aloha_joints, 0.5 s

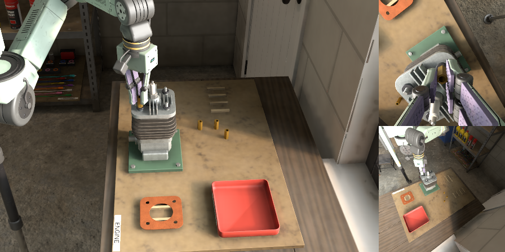R joints -72 115 60 121 53 99 64, 558 5 237, 0 -1 -100, -84 54 -1, 11. Torso joints 618. Base. Camera 593 -1036 1005, 7 76 -64, 100 -7 2
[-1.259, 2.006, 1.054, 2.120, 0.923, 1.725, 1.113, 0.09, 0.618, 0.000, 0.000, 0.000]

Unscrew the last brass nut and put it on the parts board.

[-1.255, 2.006, 1.049, 2.115, 0.919, 1.736, -0.032, 0.00, 0.617, 0.000, 0.000, 0.000]
